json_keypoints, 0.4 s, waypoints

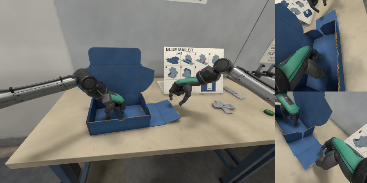R 594 -278 79, -13 22 -97, 85 53 1, 20, tips 14 22 124, 15 71 125, 6 43 74, -10 40 66, -21 40 59. L 581 10 20, -5 8 -100, -54 84 9, 25, tips 15 -18 125, 15 -73 125, 6 -43 74, -10 -40 66, -21 -39 60. Base. Camera 221 -15 377, 83 -16 -53, -16 -99 5
{"right": {"points": [609.8, -304.1, 194.7, 576.9, -288.2, 78.7, 610.8, -266.9, 78.9], "thumb": [14.5, 22.0, 124.0], "index": [15.4, 71.1, 125.0], "middle": [6.5, 43.0, 74.2], "ring": [-9.7, 39.9, 65.7], "little": [-21.4, 39.7, 58.9]}, "left": {"points": [587.0, -0.4, 139.6, 569.3, 28.3, 22.2, 593.7, -9.2, 18.0], "thumb": [14.7, -18.3, 124.5], "index": [15.3, -73.2, 125.3], "middle": [5.9, -43.3, 74.0], "ring": [-9.7, -40.2, 65.7], "little": [-21.5, -39.4, 59.6]}, "base": [0.0, 0.0, 0.000]}

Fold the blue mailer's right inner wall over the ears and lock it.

{"right": {"points": [610.3, -360.1, 126.3, 573.0, -318.5, 18.2, 611.3, -307.0, 16.8], "thumb": [14.6, 22.3, 123.7], "index": [15.6, 71.6, 125.5], "middle": [6.5, 43.1, 74.5], "ring": [-9.7, 39.8, 65.6], "little": [-20.8, 38.7, 59.7]}, "left": {"points": [588.7, -2.1, 123.6, 566.1, 33.6, 8.1, 594.7, -10.9, 1.1], "thumb": [14.7, -18.0, 124.4], "index": [14.1, -90.3, 126.3], "middle": [5.7, -43.5, 73.6], "ring": [-9.8, -40.2, 65.2], "little": [-21.3, -39.0, 59.1]}, "base": [0.1, 0.0, 0.000]}
